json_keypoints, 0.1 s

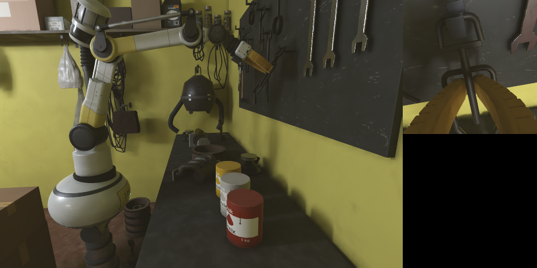R 815 -49 574, 84 0 -54, 0 -100 0, 11. Camera 482 -920 503, 5 98 -21, 100 -5 -3
{"arm": {"points": [714.5, -49.7, 639.0, 815.3, -33.7, 573.9, 815.3, -65.0, 573.7]}}

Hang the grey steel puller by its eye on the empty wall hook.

{"arm": {"points": [722.7, -49.1, 615.8, 832.7, -34.8, 568.0, 832.8, -63.2, 568.0]}}
